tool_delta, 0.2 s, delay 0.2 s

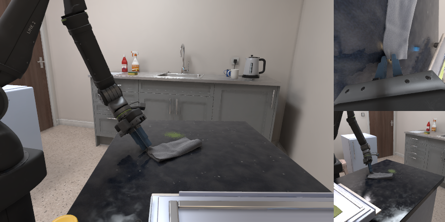R -70 305 653, 60 75 -30, 67 -66 -33, 16. Camera 329, 0 27 96, 100 -2 0

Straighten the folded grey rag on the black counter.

R499504498500500500484
